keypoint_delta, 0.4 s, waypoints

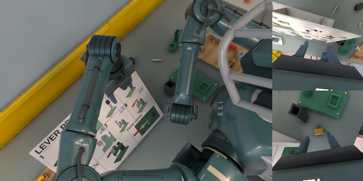R 71 796 357, 9 87 48, 98 -1 -18, 58. L -123 600 337, 0 100 0, 67 0 74, 61. Base. Camera 852, -11 87 49, 99 13 0

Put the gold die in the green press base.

R500502495499501501499501501 L501500500499501500499501500 B500500500
